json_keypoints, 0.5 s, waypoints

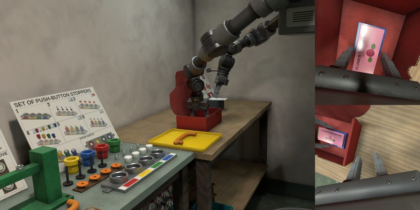R 532 -198 877, 26 26 -93, 49 -86 -10, 30. L 546 4 776, 1 -28 -96, -100 -1 0, 68. Base. Camera -69 1464 1160, 51 -84 -18, -86 -51 -5
{"right": {"points": [501.5, -228.8, 988.4, 519.8, -176.3, 879.2, 544.5, -219.3, 874.0]}, "left": {"points": [545.2, 37.2, 891.0, 501.7, 3.4, 775.6, 590.1, 4.5, 775.8]}, "base": [0.0, 0.0, 0.000]}

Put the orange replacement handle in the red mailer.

{"right": {"points": [501.6, -228.8, 988.4, 519.8, -176.3, 879.2, 544.5, -219.3, 874.0]}, "left": {"points": [544.0, 58.0, 970.1, 500.5, 25.5, 854.3, 588.9, 26.3, 854.6]}, "base": [0.1, 0.0, 0.000]}
